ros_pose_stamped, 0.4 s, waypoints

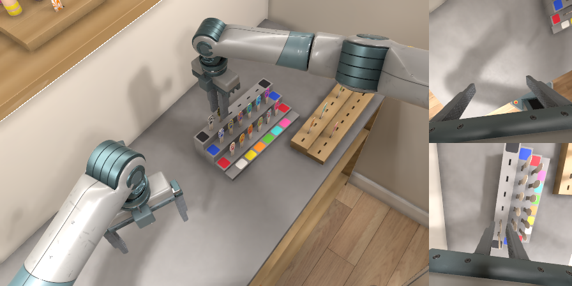R 743 13 131, 0 0 -100, -96 -29 0, 28. L 471 315 213, 0 0 -100, 0 -100 0, 128. Base. Camera 123 288 952, 53 -21 -82, -47 -88 -8
right_pose: {position: {x: 0.7431, y: 0.0131, z: 0.1305}, orientation: {x: 0.803, y: -0.595, z: 0.000, w: 0.002}}
right_gripper: {position: 0.0278}
left_pose: {position: {x: 0.4709, y: 0.3155, z: 0.2129}, orientation: {x: 1.000, y: 0.000, z: -0.001, w: 0.001}}
left_gripper: {position: 0.1280}
base: {forward: 0.0000, left: 0.0000, turn_left: 0.000}

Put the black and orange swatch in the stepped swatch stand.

right_pose: {position: {x: 0.7423, y: 0.0122, z: 0.1486}, orientation: {x: 0.804, y: -0.595, z: 0.000, w: 0.002}}
left_pose: {position: {x: 0.4709, y: 0.3154, z: 0.2130}, orientation: {x: 1.000, y: 0.000, z: -0.001, w: 0.001}}
base: {forward: 0.0000, left: 0.0001, turn_left: 0.000}
